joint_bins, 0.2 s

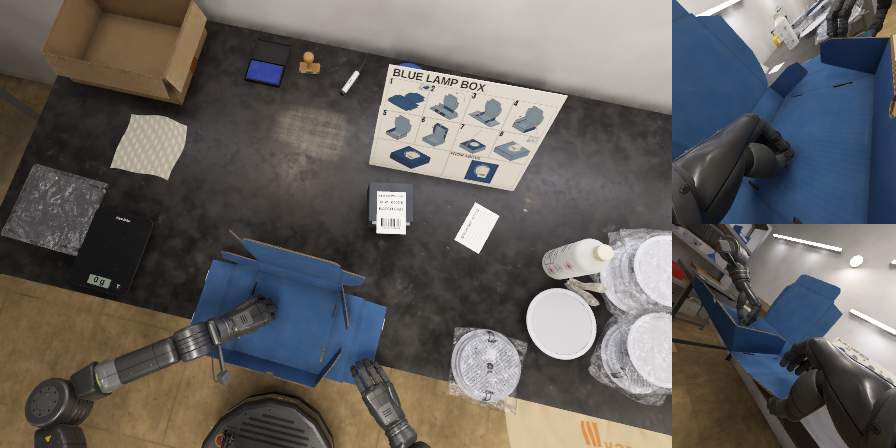R joints 21 72 -33 117 109 -9 -44, 479 -223 36, 45 42 -79, 58 53 62, 51, tips 16 13 124, 21 79 125, 4 79 125, -13 80 122, -27 81 109. L joints 74 37 -75 96 65 -41 9, 569 43 16, 15 -18 -97, -62 75 -24, 0, tips 13 -48 122, 22 -51 126, 4 -50 124, -13 -51 121, -28 -52 109. Torso joints 206. Base. Camera 601 -127 1113, 22 5 -97, 22 -98 0

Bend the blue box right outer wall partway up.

150 109 137 107 141 85 114 131 128 128 128 128 128 128 128 128 128 128 128 128 128 128 128 129 128 128 128 128 128 128 1 128 128 128 128 128 128 128 128 128 128 128 128 128 128 128 127 128 128 128
